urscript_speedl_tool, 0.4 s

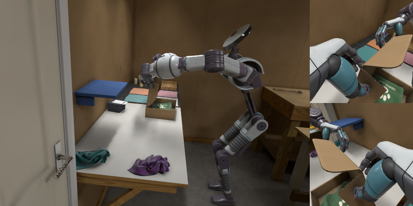R 22 399 1880, 31 74 -60, -85 -6 -52, 47, tips 22 25 153, 30 92 155, 6 92 155. L -9 404 1643, 43 75 50, 70 7 -71, 47, tips 22 -24 153, 30 -92 154, 6 -92 155. Base. Camera 1509, 2 32 95, 100 -7 0

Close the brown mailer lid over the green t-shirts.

speedl(in_tool([0.021, -0.047, 0.031, -0.20, -0.20, -0.18]), a=5) # right
rq_move(157) # right
set_thumb([-0.001, -0.003, 0.000]) # right
set_index([0.000, 0.000, 0.000]) # right
set_middle([0.000, 0.000, 0.000]) # right
speedl(in_tool([0.022, 0.046, 0.028, 0.19, -0.21, 0.17]), a=5) # left
rq_move(159) # left
set_thumb([0.002, -0.003, -0.002]) # left
set_index([0.000, 0.000, 0.000]) # left
set_middle([0.000, 0.000, 0.000]) # left
set_base([0.000, 0.000, 0.000])
